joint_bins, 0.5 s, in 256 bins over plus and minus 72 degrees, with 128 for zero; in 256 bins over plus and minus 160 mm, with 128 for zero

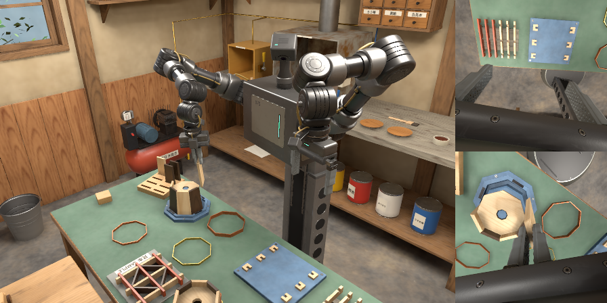R joints 119 14 -105 117 -66 25 141, 418 -73 235, -8 5 -100, -81 58 9, 8. L joints -5 140 11 102 -78 49 115, 380 506 425, 0 0 -100, 0 -100 0, 110. Torso joints 735. Base. Camera 973 1084 920, -46 -77 -45, -85 53 -3

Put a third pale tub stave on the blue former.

111 125 120 128 131 106 127 0 128 128 128 128 128 128 128 255 128 128 128 128
